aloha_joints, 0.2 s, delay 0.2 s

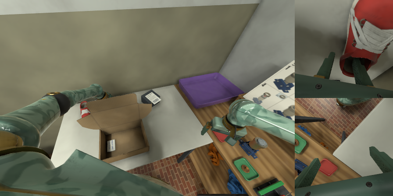R joints 69 48 -87 108 101 -98 91, 408 -220 198, 0 0 -100, 0 100 0, 110. L joints 51 44 -77 36 132 -58 -66, 504 439 43, 24 -34 -91, 81 59 0, 40. Torso joints 484. Base. Camera 102 27 701, 64 23 -74, 33 -94 0
[0.892, 0.771, -1.351, 0.634, 2.295, -1.015, -1.155, 0.36, 1.206, 0.839, -1.513, 1.885, 1.763, -1.712, 1.584, 1.00, 0.484, 0.000, 0.000, 0.000]

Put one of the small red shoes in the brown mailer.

[0.893, 0.767, -1.349, 0.624, 2.298, -1.019, -1.159, 0.37, 1.206, 0.839, -1.513, 1.885, 1.763, -1.712, 1.585, 1.00, 0.484, 0.000, 0.000, -0.001]
